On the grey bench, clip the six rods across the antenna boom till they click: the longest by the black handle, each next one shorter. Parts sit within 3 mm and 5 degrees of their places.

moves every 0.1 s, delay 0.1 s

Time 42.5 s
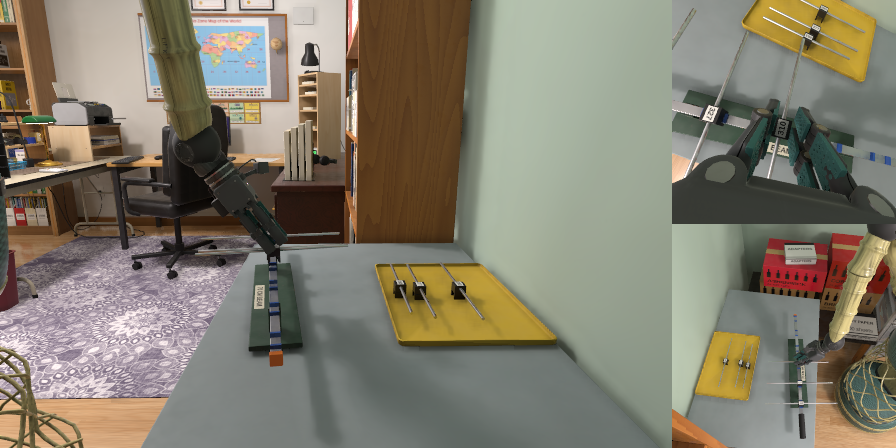C515 R466564455556582509516500401023e421403410

R499502501
hold
hold
hold
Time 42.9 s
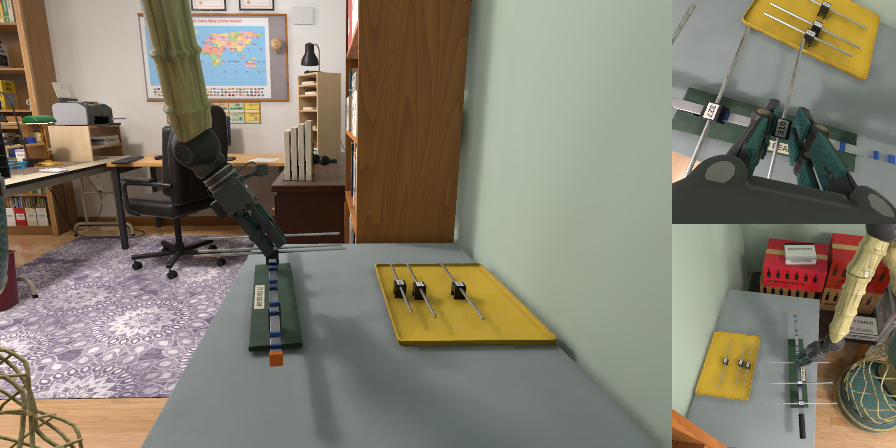C515 R465565456555583509516500401023e422404411

hold
R500501500
R500504500
R500505500500500499500
R500505501
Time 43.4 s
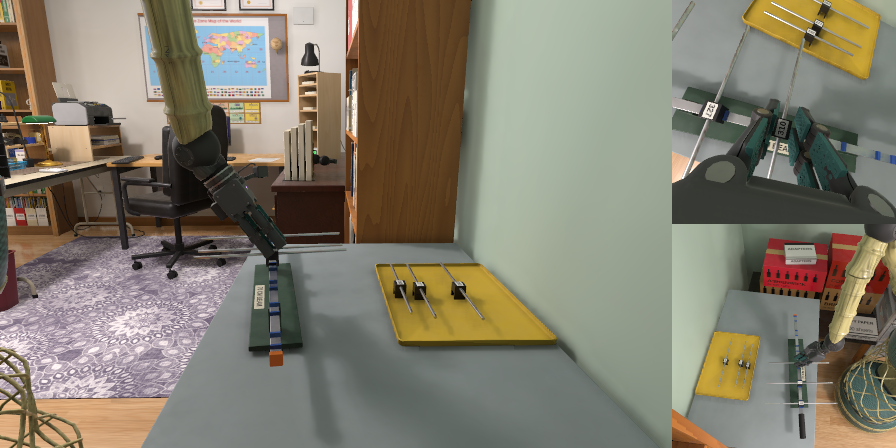C515 R465566456556583509516500401023e423405411

R500506500
R500506500
R500505500
R500505500
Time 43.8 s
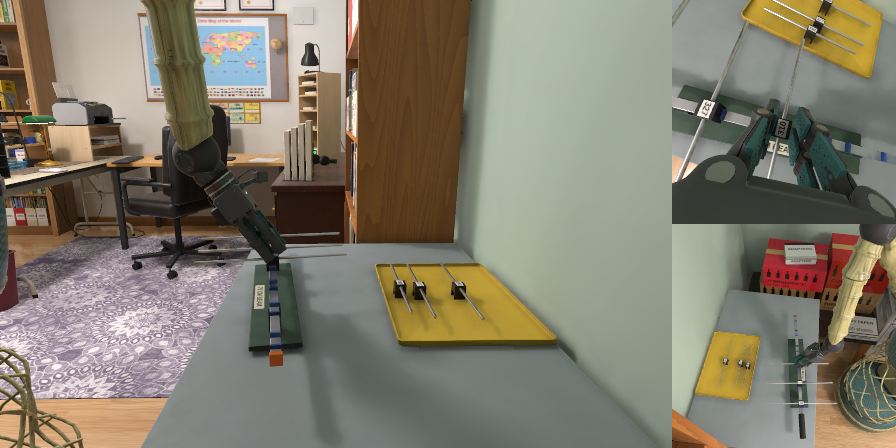C515 R465568456556582509516500401023e426407411

R500506501
R500506501e503504504
R500505500
R500500500
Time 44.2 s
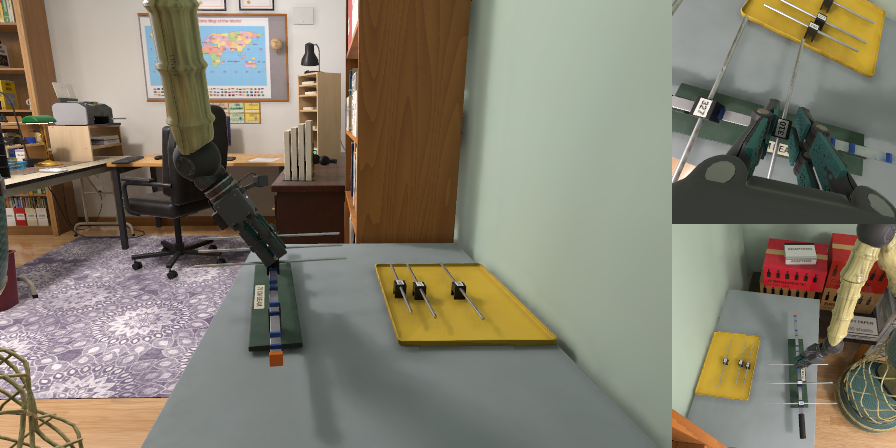C515 R465570456556582509516500401023e427409412

hold
hold
hold
hold
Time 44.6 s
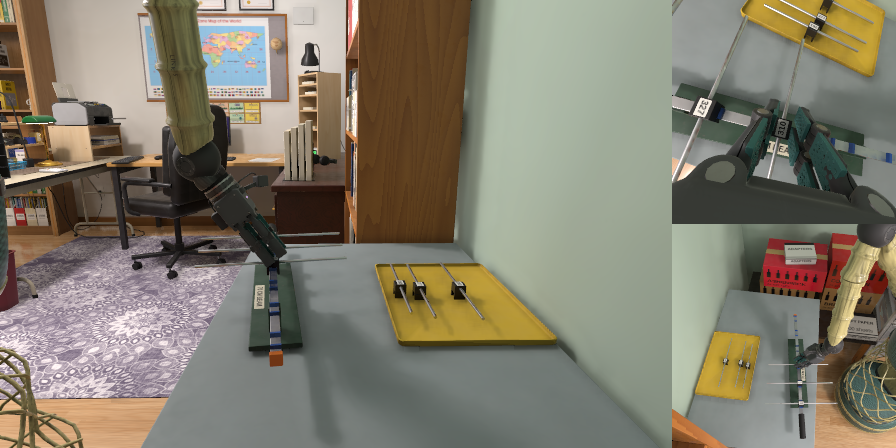C515 R465570456556582509516500401023e427409412

hold
R500499500
R500498500
hold
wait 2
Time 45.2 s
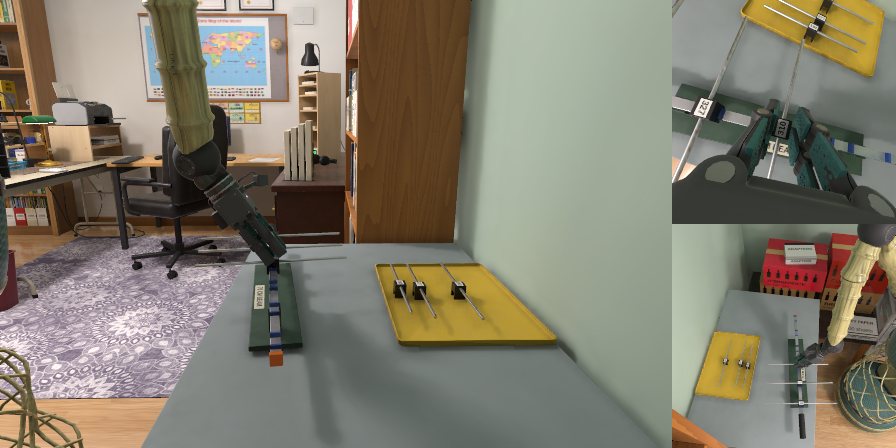C515 R465570456556582509516500401023e427409412

R500498500
R500495500
R500489500
R500486500
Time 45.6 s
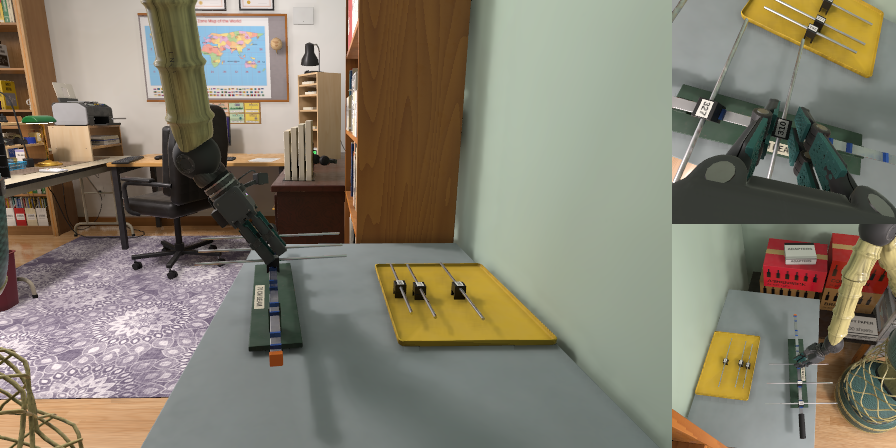C515 R465569456556582509516500401023e426408412

R499490501
R499496501
hold
hold
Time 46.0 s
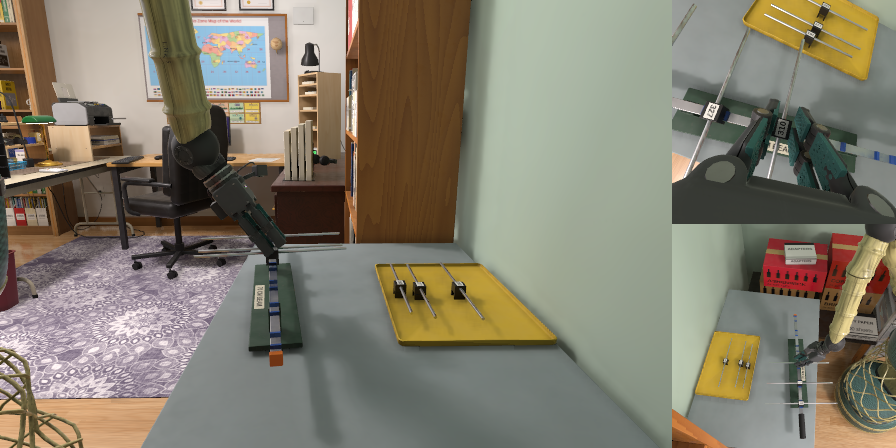C515 R465565456556582509516500401023e422405411

hold
hold
R500501500
R500503499
R500504499
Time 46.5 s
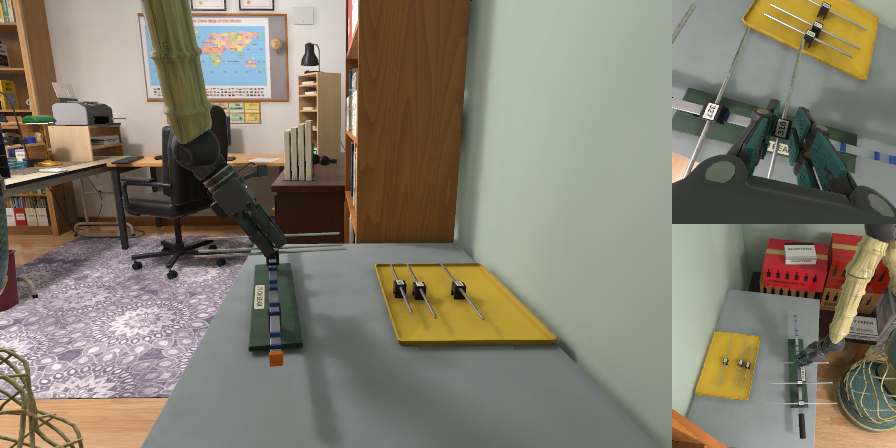C515 R465565456556582509516500401023e422405411

R500505500
R500506501
R500506501
R500505500
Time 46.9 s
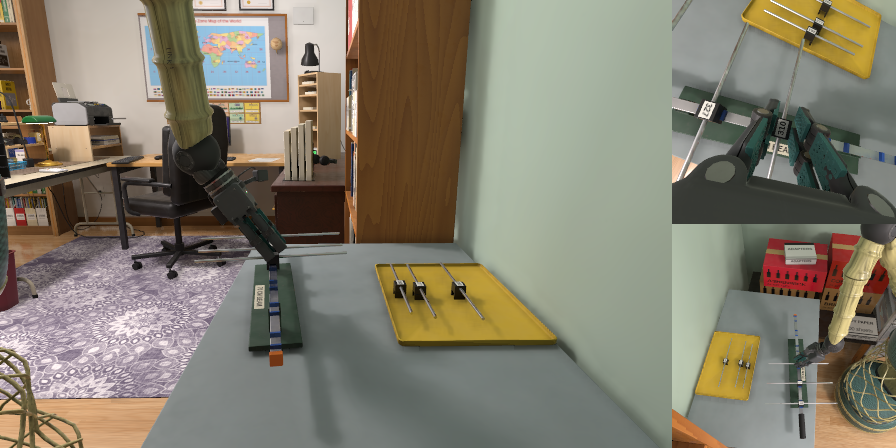C515 R465568456556582509516500401023e425407411

R500505500
R500506500
R500506500
R500505500
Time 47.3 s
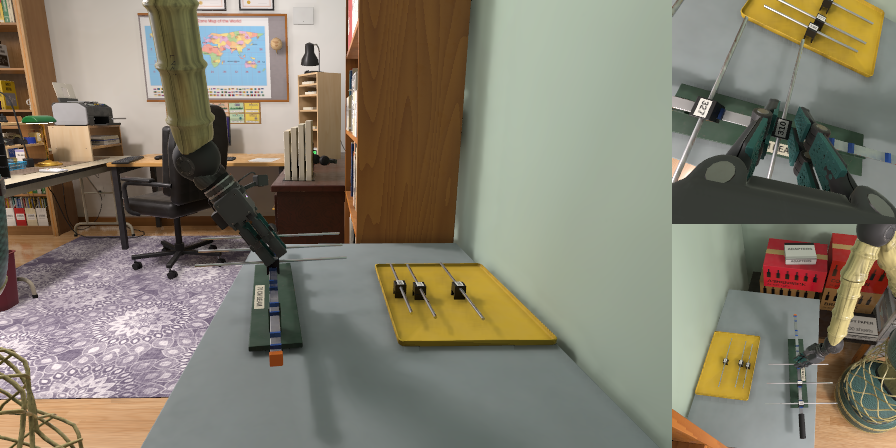C515 R465570456556582509516500401023e428409411

R500507500
R500509500500500501500
R501500500500500500500
R501500500500500500500
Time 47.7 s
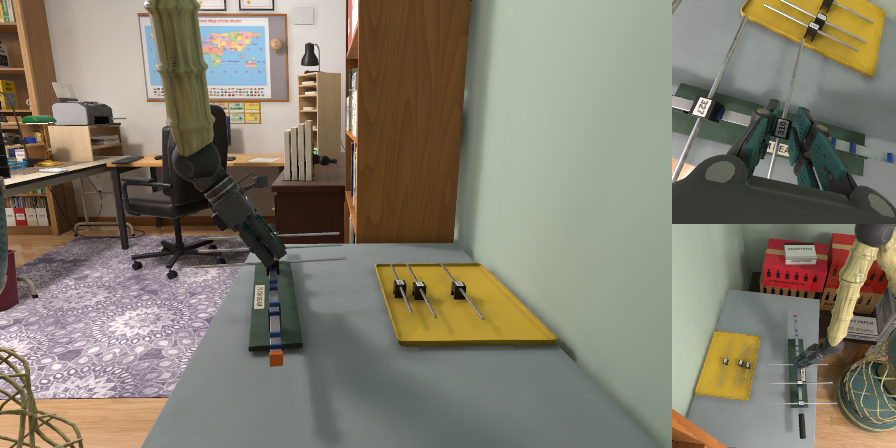C515 R465570456556582509516500401023e429410411

hold
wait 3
R500499500500500500500
R500498500
hold
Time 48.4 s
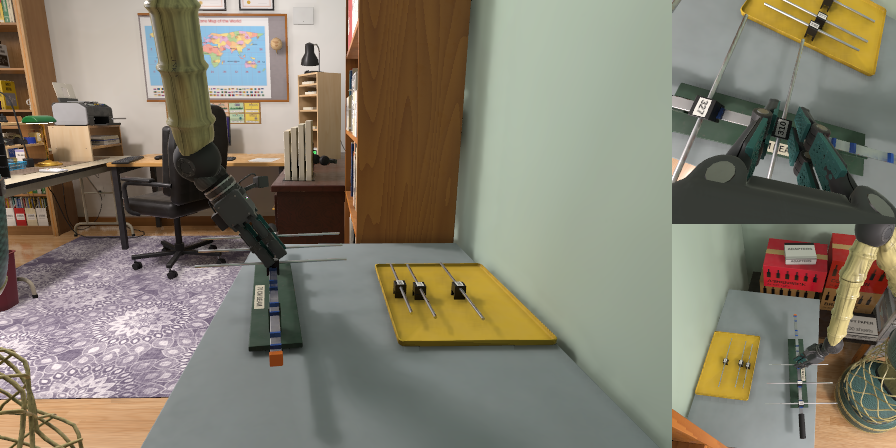C515 R465570456556583509516500401023e429410411

hold
R500499500
hold
hold
hold
R500500500
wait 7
R500500500500500500521
hold
hold
hold
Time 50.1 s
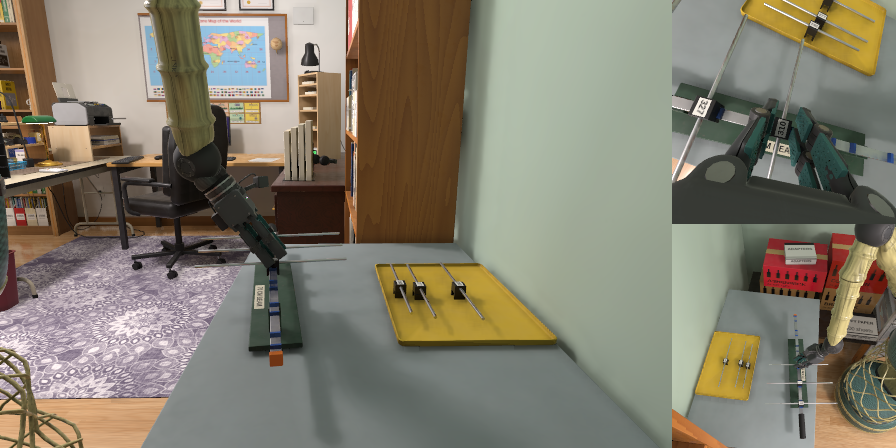C515 R465570456556583509516500401035e429410411

hold
R500498500
R500495500
R502488500500499500500
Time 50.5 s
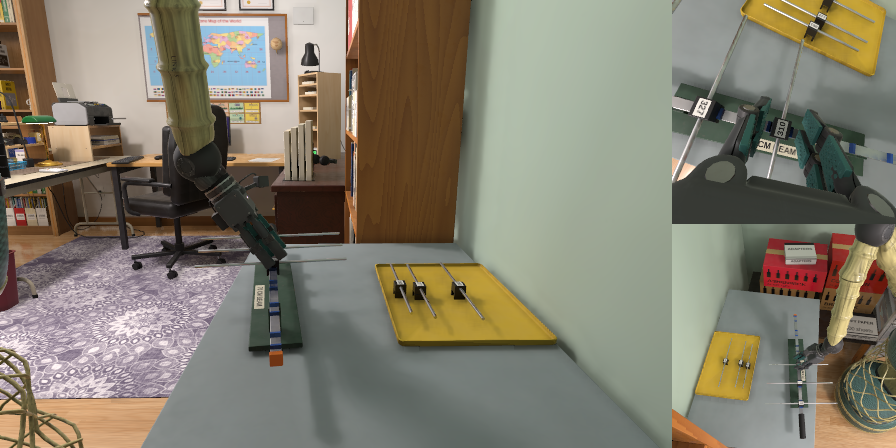C515 R465570456556582509516500401044e429410411

R505482500500497500500
R518481500500492500500
R532484499500486500500
R545490499500480500500e513501464
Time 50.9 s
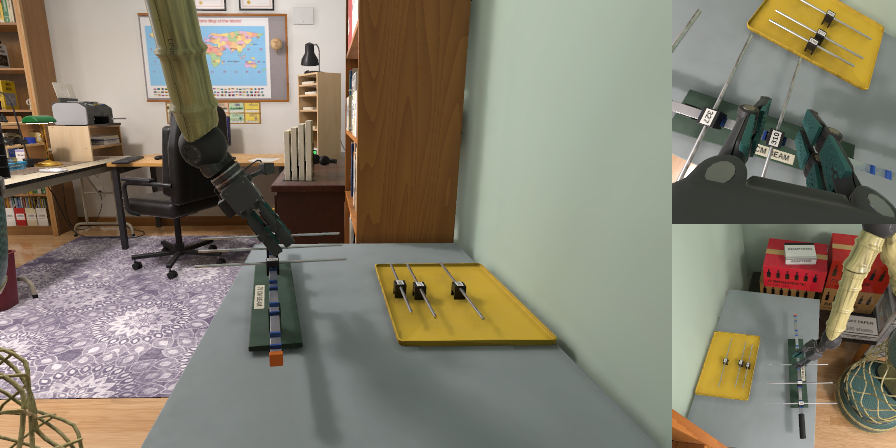C515 R471563456555582514525500403044e425405406

R552495499500477500500e522510459
R554499500500476500500e528517456
R555500499500475500500e530521456
R554500498500475499500e529524458
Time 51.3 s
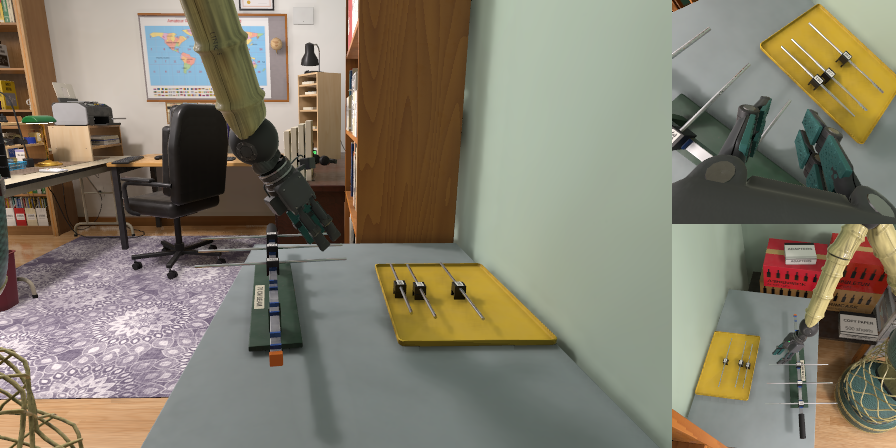C515 R493561456546583532557500418044e433408389

R554501499501475499500e529528461
R554504499501475500500
R555506499500475500500
R554511499501476499500
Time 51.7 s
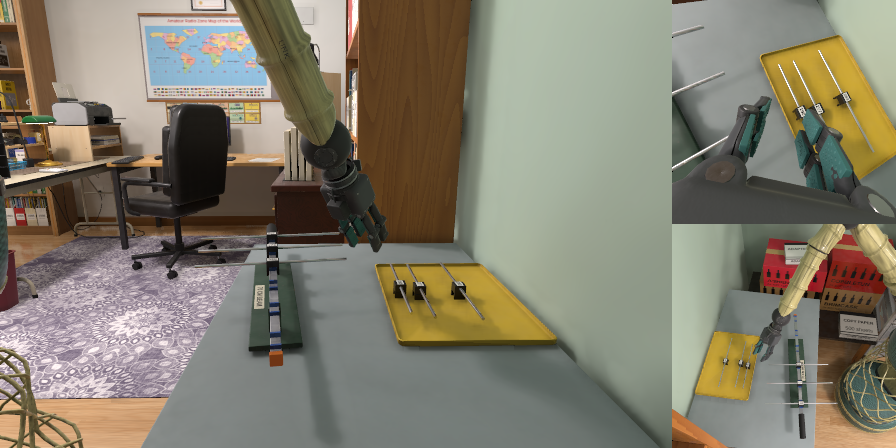C515 R517562456531583547583500445044e446420374

R554514499501476499486e534550478
R554516498501476500500e533554487
R553516500501476500500e532558494
R551518499500478499500e529558501
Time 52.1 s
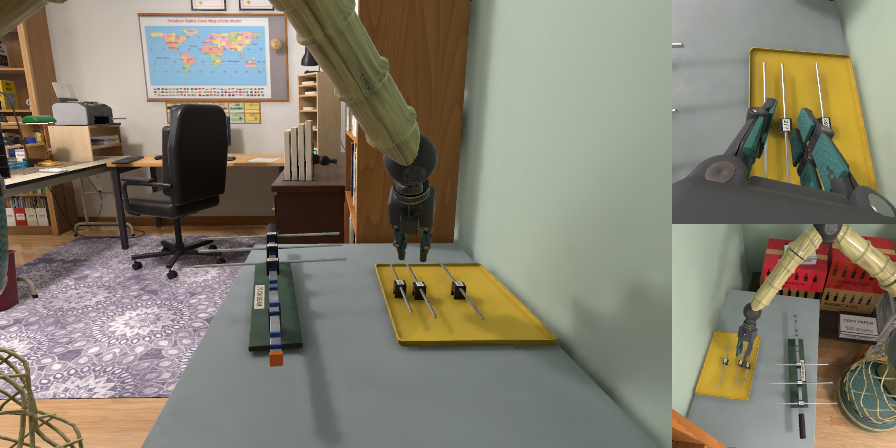C515 R540568456511582555598501479030e460441366

R547518498500482499500e525555509
R538517499501488499500e519546512
R529516500501494499500
R518510501
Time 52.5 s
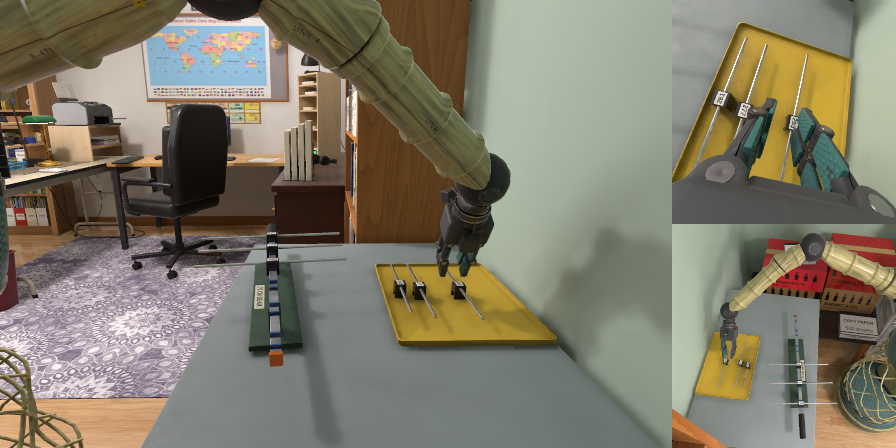C515 R559576455498582557600501503030e471464370

R509506501
R503502501
R500500501
R500499501
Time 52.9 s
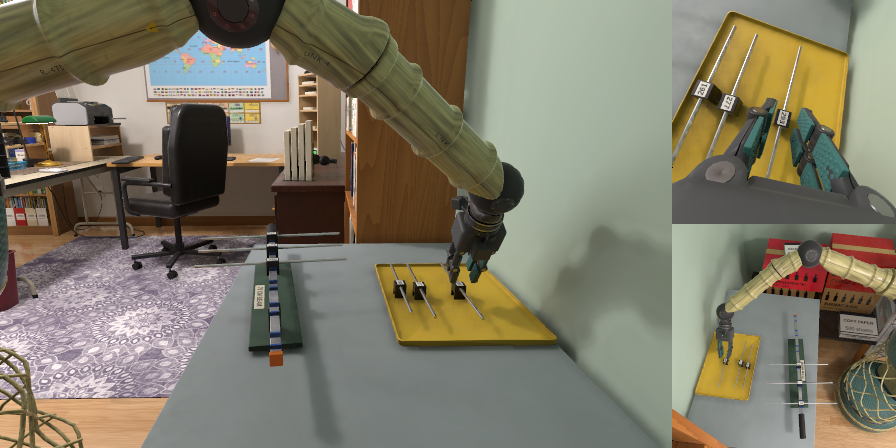C515 R563578455498582557600500503030e473470372

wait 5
R499499501
hold
hold
hold
R499501501
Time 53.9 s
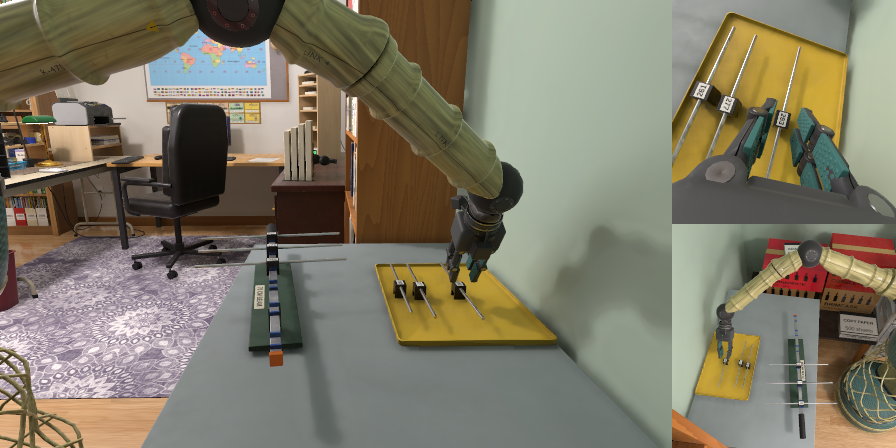C515 R563578455498582557600500503030e473470372

R499502502
R499507505
R500510508
R500511509
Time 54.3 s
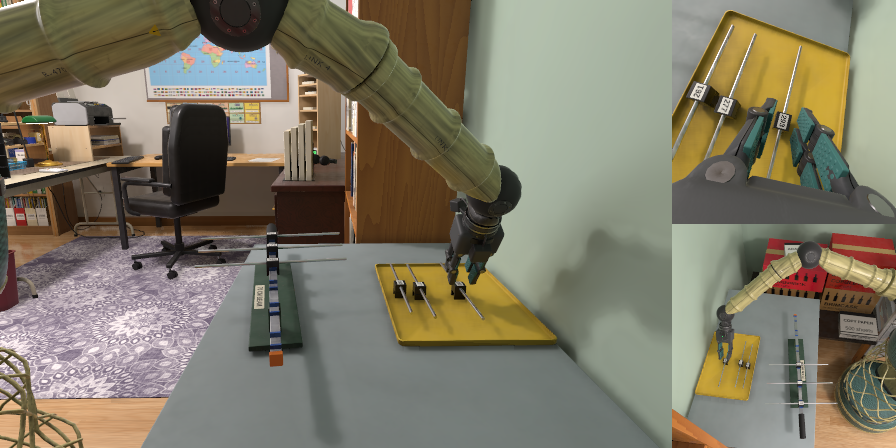C515 R563580457498582557600500503030e473471373

R500509507
R499506504
R499502502
hold
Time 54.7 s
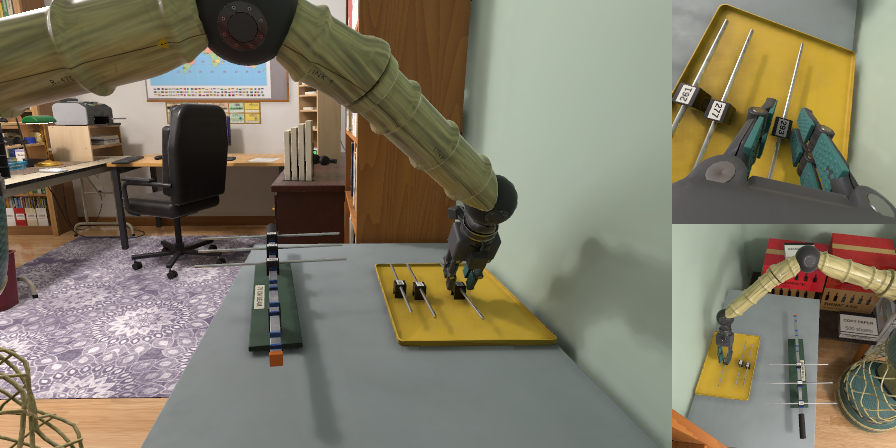C515 R563584459498582557600500503030e474474376

R499500501500500500470
hold
hold
hold
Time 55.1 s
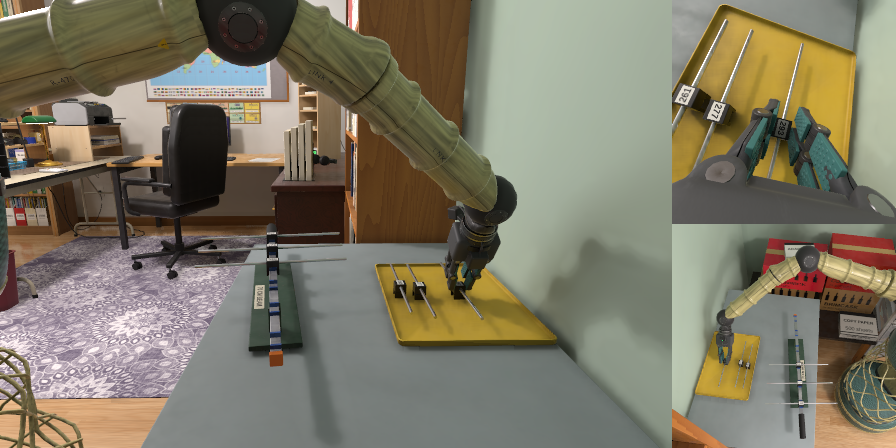C515 R563584460498582557600500503023e474475376

R500499500
R500497500
R499494500
R497484500
R492474499500502500500e493478488
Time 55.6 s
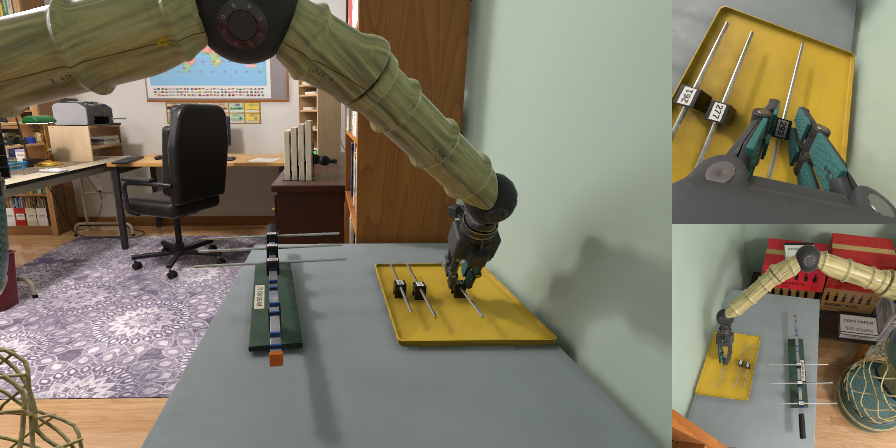C515 R563583459498582557600500503023e474474376

R480465495500507500500e488462478
R468461491500512500500e480447472
R460462490500515500500
R457468489500516501500
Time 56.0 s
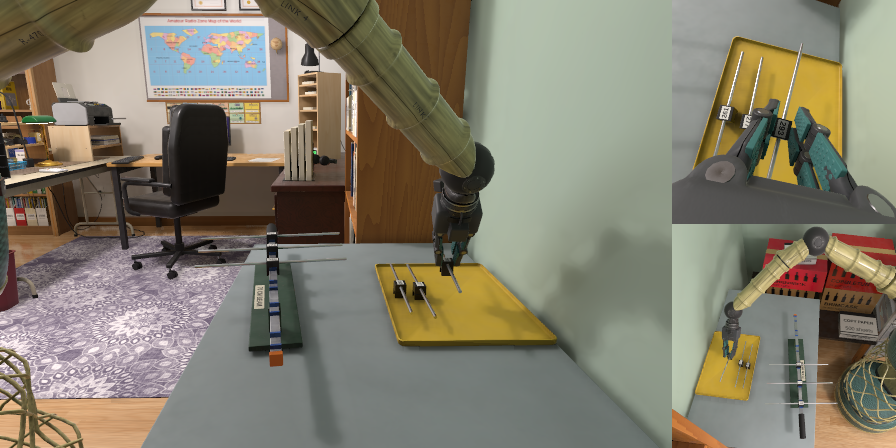C515 R555570457505582557600499493023e469458367

R454477489500519501500
R450485487500522501500
R447492485499525501500
R447496485499526501500
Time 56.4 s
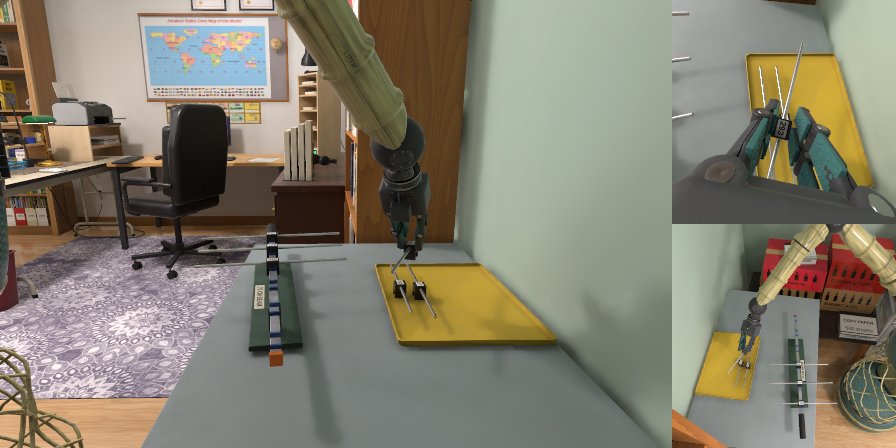C515 R533559451523581554592500460023e455434361

R447499486499526501500
R448500485499526501500
R448501484499526501500
R448501485499526500500e471470532
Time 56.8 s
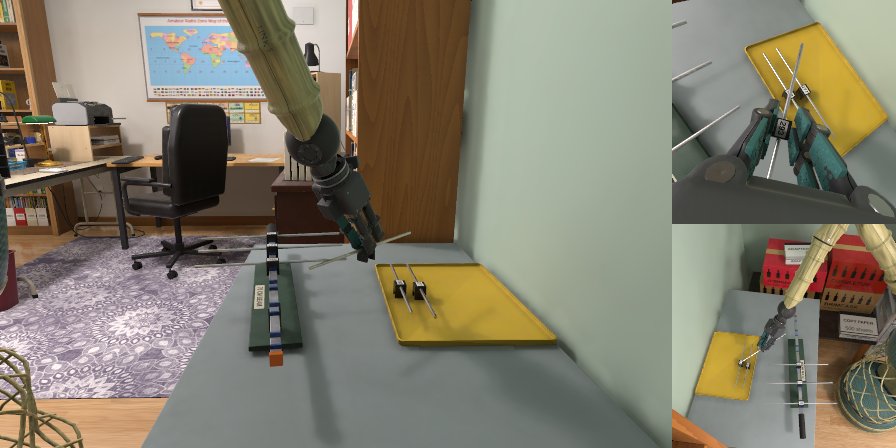C515 R510559443542582540569501428023e441416367

R447500485499526500500e472473537
R447500485499527501500e472476539
R449502486499525501500e476482536
R451505486499522500500e481488533
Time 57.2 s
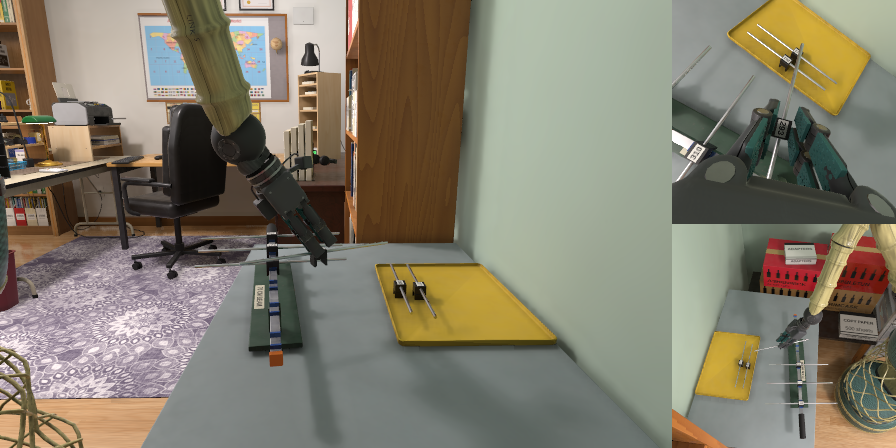C515 R487559436554582521536501407023e430404378

R459508488499516500500e492495523
R469511492500508500500e503503511
R480513495500504501500e508507504
R489510498e508507500
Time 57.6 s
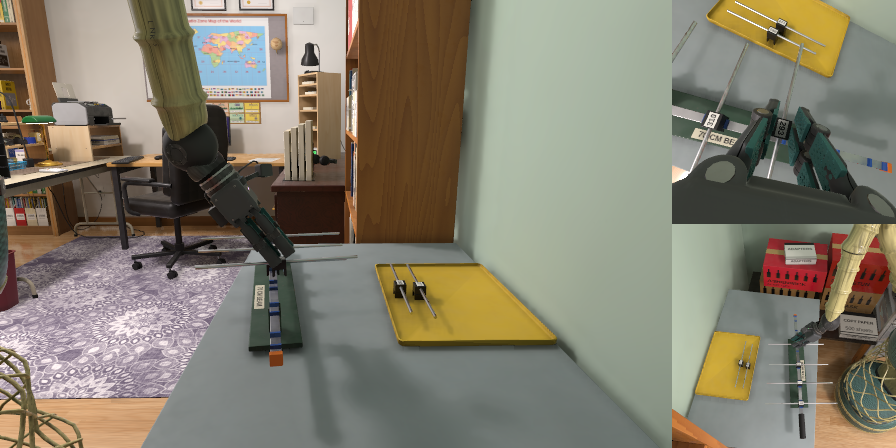C515 R471562431557582510517500401023e426402386

R496505500e505504500
Re502502500
hold
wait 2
R499500500
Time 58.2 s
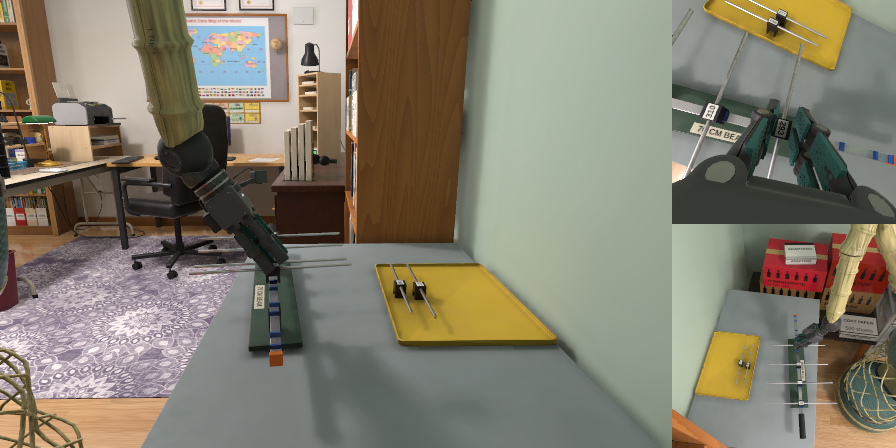C515 R469564431556582509516500401023e428404386

R499503501
R500505501
R500506501
R500505500
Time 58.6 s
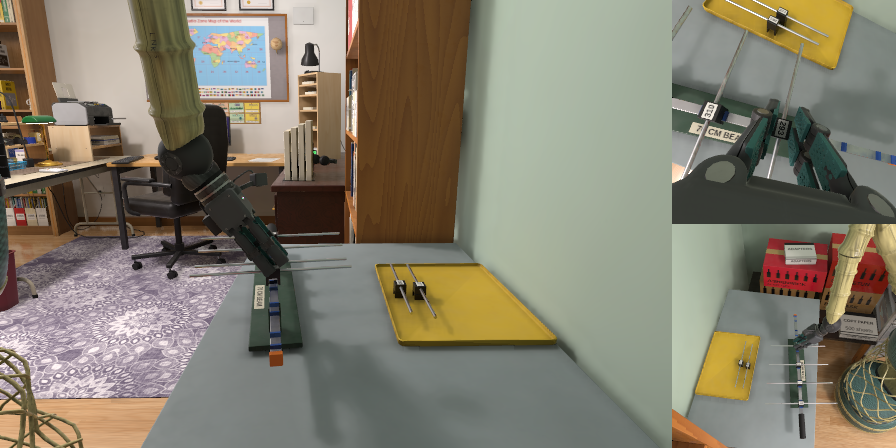C515 R469565431557582509516500401023e430405387

R500505500
R500505500
R500505501
R499506501
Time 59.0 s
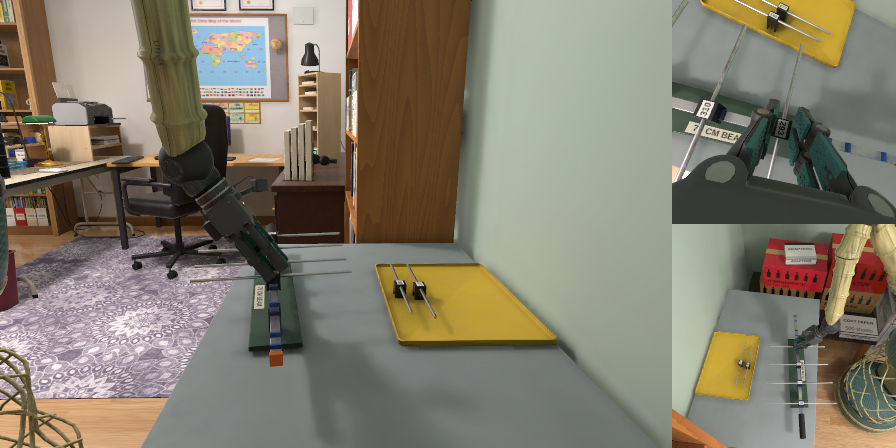C515 R469568431556582509516500401023e432407387

R499506500
R500505500
R500505500
R500507500e512510493
